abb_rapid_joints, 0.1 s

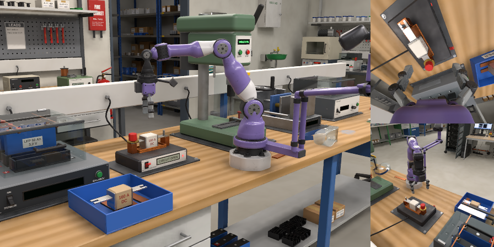R joints 40 23 78 -1 79 166, 279 -230 181, 0 0 -100, 42 91 0, 82. Camera 1073 833 447, -66 -72 -22, -74 67 0
MoveAbsJ [39.8,22.5,78.1,-1.0,79.3,166.3], vmax, fine, tool0;
g_MoveTo 81.6;

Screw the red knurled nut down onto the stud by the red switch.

Stop;
